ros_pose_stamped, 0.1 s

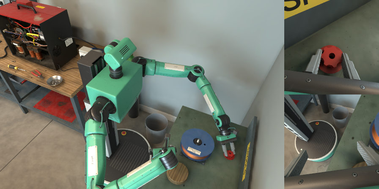R 437 -192 182, -39 59 -71, 84 54 0, 110. L 810 61 21, 50 -53 -68, -73 -69 0, 43. Base. Camera 623 -787 1204, -32 64 -70, 89 45 0
right_pose: {position: {x: 0.4370, y: -0.1922, z: 0.1816}, orientation: {x: -0.442, y: -0.811, z: -0.181, w: 0.337}}
right_gripper: {position: 0.1100}
left_pose: {position: {x: 0.8102, y: 0.0613, z: 0.0211}, orientation: {x: 0.842, y: -0.361, z: 0.367, w: 0.160}}
left_gripper: {position: 0.0428}
base: {forward: 0.0000, left: 0.0000, turn_left: 0.000}

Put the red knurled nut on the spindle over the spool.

right_pose: {position: {x: 0.4371, y: -0.1920, z: 0.1816}, orientation: {x: -0.442, y: -0.811, z: -0.181, w: 0.337}}
left_pose: {position: {x: 0.8101, y: 0.0613, z: 0.0229}, orientation: {x: 0.842, y: -0.361, z: 0.366, w: 0.160}}
left_gripper: {position: 0.0329}
base: {forward: 0.0000, left: 0.0001, turn_left: 0.000}
